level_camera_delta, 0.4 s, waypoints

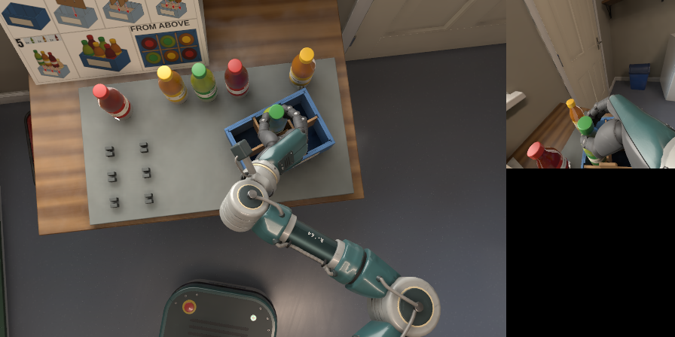R 42 942 205, -19 64 74, 97 0 25, 21, tips 16 29 124, 23 64 125, 7 65 125, -10 43 56, -22 42 51. Base. Camera 1155, 0 99 11, 100 0 0

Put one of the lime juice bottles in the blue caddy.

R502539499500500499485t503519494i499490497m499491497r500500500l500500500 B500500500
